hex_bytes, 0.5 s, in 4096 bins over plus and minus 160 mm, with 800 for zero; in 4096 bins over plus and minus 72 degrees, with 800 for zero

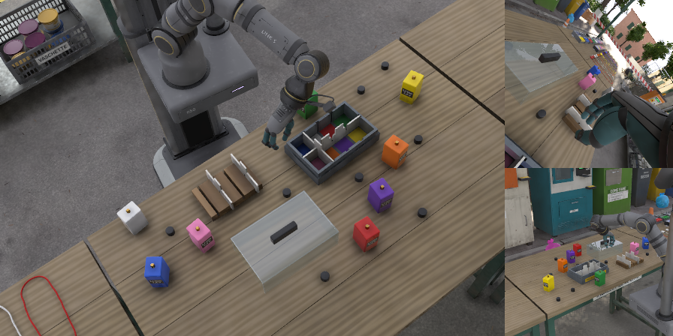R -47 1130 753, -4 100 2, -80 -2 -60, 19, tips 12 24 104, 20 55 105, 6 55 105. Base. Camera 1285, -9 85 51, 99 10 0

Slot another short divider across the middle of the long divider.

590E0388981D82A825C3B800800800800800800800800800800800800
